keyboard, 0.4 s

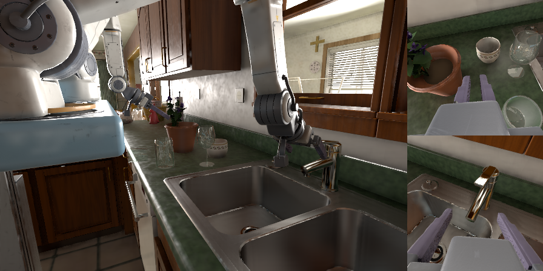R 278 178 592, 57 56 60, 72 0 -69, 80. L -172 121 1007, 71 59 37, 41 8 -91, 16. Camera 503, 0 21 98, 100 2 0

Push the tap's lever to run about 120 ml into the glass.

L> a36 f12 w2 i20 e21 j14 z32
